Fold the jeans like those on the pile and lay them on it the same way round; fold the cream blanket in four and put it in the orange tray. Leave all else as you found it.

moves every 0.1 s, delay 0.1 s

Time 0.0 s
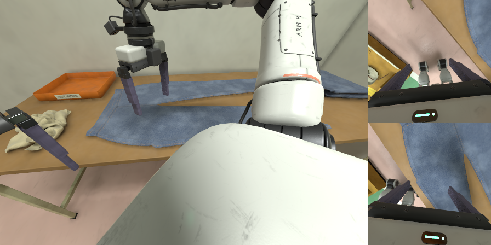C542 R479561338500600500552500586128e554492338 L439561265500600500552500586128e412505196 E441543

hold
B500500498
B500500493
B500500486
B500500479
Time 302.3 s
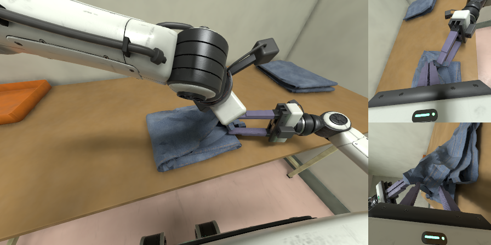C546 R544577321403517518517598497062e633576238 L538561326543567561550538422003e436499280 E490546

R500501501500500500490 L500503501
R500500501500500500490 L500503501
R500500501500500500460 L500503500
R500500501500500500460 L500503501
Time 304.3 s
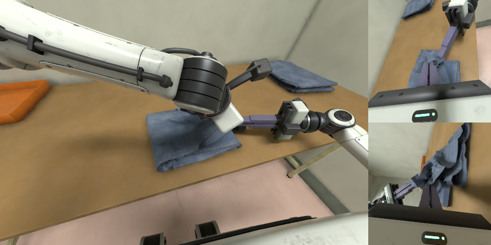C546 R551578324403517518517598497003e633576239 L539568326543567561550538422003e438502282 E490546

R503500501
L500501500
hold
hold
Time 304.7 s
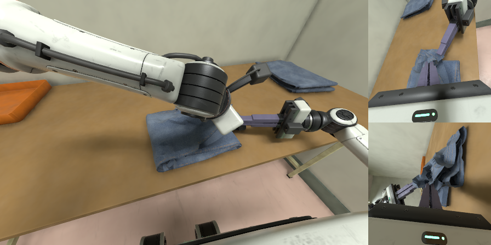C546 R553578325403517518517598497003e633576239 L539569326543567561550538422003e438503282 E490546

hold
hold
L500500500500500500510
L500500500500500500509
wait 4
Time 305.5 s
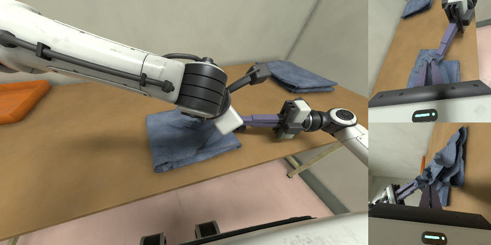C546 R553578325403517518517598497003e633576239 L539569326543567561550538422012e438503282 E490546

hold
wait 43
L501500500500500500511
hold
L500500500
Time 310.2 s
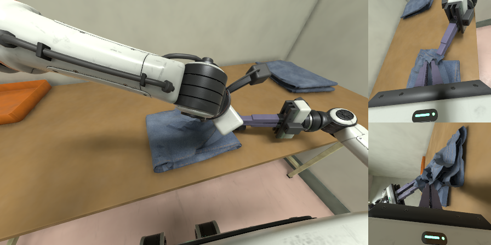C546 R553578325403517518517598497003e633576239 L540569326543567561550538422012e439503282 E490546

hold
hold
hold
hold
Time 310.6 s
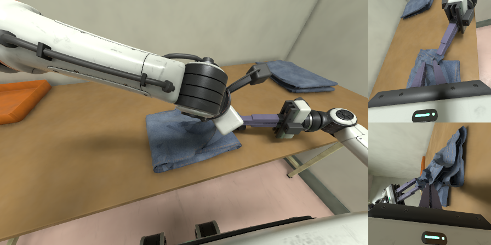C546 R553578325403517518517598497003e633576239 L540569326543567561550538422023e438503282 E490546

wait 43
L500500500500500500511
hold
hold
hold
hold
hold
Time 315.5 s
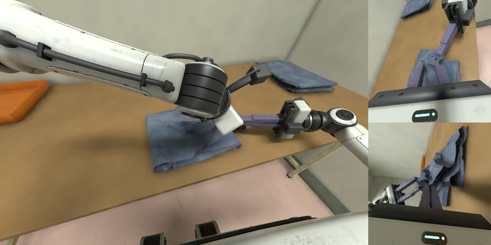C546 R553578325403517518517598497003e633576239 L540569326543567561550538422034e438503282 E490546

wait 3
R504501502500497499500 L498496494
R509502503500494498500 L495491489500500500505
R513503504500492498500 L492487486e491487492
R515504506499491497500 L490485486500500500508
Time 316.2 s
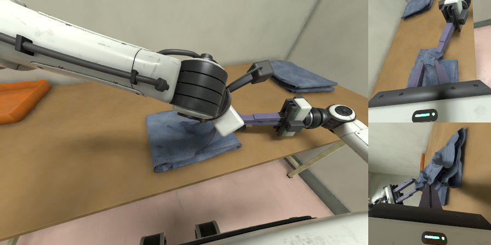C546 R556579326403519511519598498003e633574245 L538565322543567561550538422034e436500280 E490546

R514504505499490497500 L489484490499500501500
R513504505500491497500 L488485495498500503504
R512504505501493497500 L488486501497500504500
R511504504501493498500 L488487506496500505504
